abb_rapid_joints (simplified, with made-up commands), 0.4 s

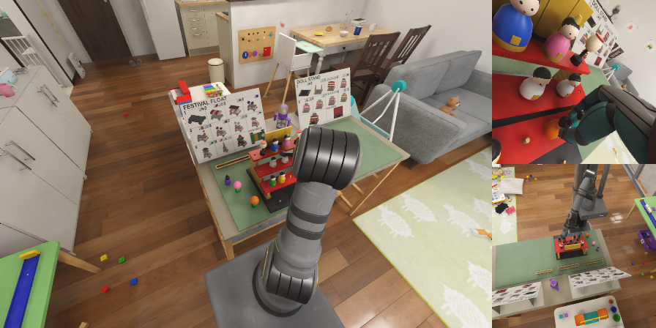R joints 41 17 -2 120 130 -10 -119, 388 -315 129, 1 -1 -100, 57 -82 1, 13, tips 12 22 105, 13 57 106, 6 37 54. Torso joints 508. Base. Camera 11 125 728, 60 -28 -74, -42 -91 0
MoveAbsJ [40.5,17.0,-1.9,119.8,129.7,-9.9,-119.3], v10, fine, tool0;
g_MoveTo 12.7;
Set_thumb [12.4,21.8,105.0];
Set_index [12.5,56.8,106.1];
Set_middle [5.8,37.3,54.5];
Set_torso [507.6];
Set_base [0.0,0.0,0.0];

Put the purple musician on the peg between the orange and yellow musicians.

MoveAbsJ [49.0,5.5,8.3,122.4,142.1,-20.4,-128.1], v150, fine, tool0;
g_MoveTo 17.5;
Set_thumb [12.1,18.9,105.0];
Set_index [12.5,60.2,105.1];
Set_middle [4.8,36.4,61.1];
Set_base [0.0,0.2,0.0];
